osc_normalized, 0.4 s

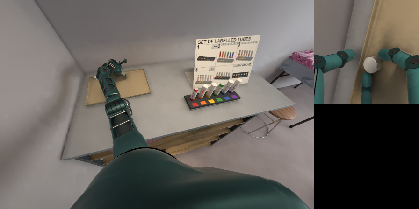R 837 28 32, 59 -26 -77, -71 29 -64, 46, tips 0 -31 152, 27 16 153, -28 16 152. Base. Head -18 53. Camera 100 -23 533, 56 -19 -80, -32 -95 0

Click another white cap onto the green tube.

[0.000, 0.001, -0.002, 0.000, 0.000, 0.000, 0.51, 0.000, 0.000, 0.000, -0.042, -0.027, 0.006, 0.042, -0.025, 0.012, 0.000, 0.000, 0.000, 0.000, 0.000]
